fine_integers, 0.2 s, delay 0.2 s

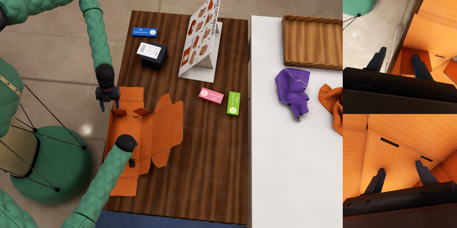R 607 -54 17, -17 18 -97, -72 -69 0, 70. L 505 140 49, 4 -42 -91, 99 10 0, 61. Base. Camera 876 -509 1480, -4 42 -91, 99 11 0
60662,-5429,1690,-27741,11896,3577,6979,50455,14031,4927,18673,20725,-4186,6093,0,0,0

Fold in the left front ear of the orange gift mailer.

60440,-5401,957,-27778,11834,3647,7003,51219,9518,4953,18660,20715,-4128,2008,8,-6,-1
